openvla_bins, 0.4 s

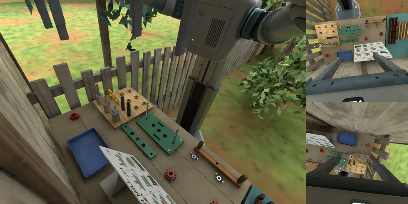R -324 -240 469, -9 74 66, -71 -51 48, 128. L 8 -147 332, -9 74 66, 71 51 -48, 128. Base. Camera 683, 9 -75 -66

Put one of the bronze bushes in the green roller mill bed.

128 127 129 128 128 128 255 128 126 129 128 128 128 255 141 157 119
